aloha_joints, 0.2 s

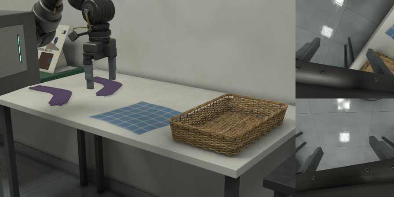R joints -8 133 9 133 -57 28 149, 346 -433 238, 0 0 -100, 0 100 0, 110. L joints 140 -10 -139 87 -30 51 -166, 528 2 265, 0 0 -100, 0 100 0, 110. Torso joints 673. Base. Camera 1258 -1075 590, -45 85 -29, 88 47 -2
[2.438, -0.179, -2.431, 1.524, -0.532, 0.890, -2.905, 1.00, -0.148, 2.324, 0.160, 2.324, -0.988, 0.493, 2.595, 1.00, 0.673, 0.000, 0.000, 0.000]

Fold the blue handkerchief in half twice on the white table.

[2.438, -0.177, -2.432, 1.526, -0.531, 0.888, -2.906, 1.00, -0.150, 2.326, 0.162, 2.323, -0.987, 0.493, 2.597, 1.00, 0.673, 0.026, 0.001, 0.116]
